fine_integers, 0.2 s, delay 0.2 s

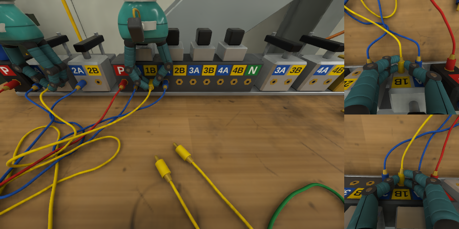R 469 54 55, -1 0 -100, -8 100 0, 7, tips 0 -12 144, 12 12 146, -12 11 146. L 465 301 52, -2 0 -100, 10 100 0, 7, tips 0 12 145, 12 -11 146, -12 -13 146. Base. Head 0 43. Camera 190 0 203, 73 0 -68, 0 -100 0
46854,5353,5508,1332,-31298,-18,698,0,-1240,14428,1152,1232,14617,-1151,1103,14629,46483,30109,5217,-1550,-31138,-22,674,0,1193,14463,1151,-1098,14582,-1152,-1285,14629,0,0,0,6,7508

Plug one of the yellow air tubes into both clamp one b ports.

46785,5386,5541,1306,-31254,-54,0,0,1321,12936,1151,-943,13540,-1152,-1044,13537,48380,29983,5492,-1570,-31289,-21,0,0,-1478,12864,1151,949,13534,-1151,967,13537,-2,-2,1,19,7496
